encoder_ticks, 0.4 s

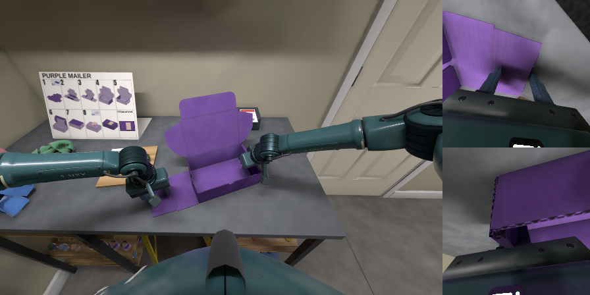R joints 91 27 -122 92 -120 41 -118, 553 -97 19, 45 17 -88, -37 93 -1, 9. L joints 79 54 -105 115 -116 69 -90, 413 225 15, 16 2 -99, -38 92 -4, 60. Torso joints 407. Base. Head 1 43. Camera 109 2 521, 73 1 -68, 2 -100 0
3087,2354,655,3090,688,2509,709,9,2943,2660,858,3356,728,2836,1027,60,407,0,0,2048,2059,2537

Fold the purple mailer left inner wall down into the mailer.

3063,2359,649,3086,627,2492,742,7,2937,2636,863,3338,728,2826,1034,60,406,0,0,2048,2058,2535
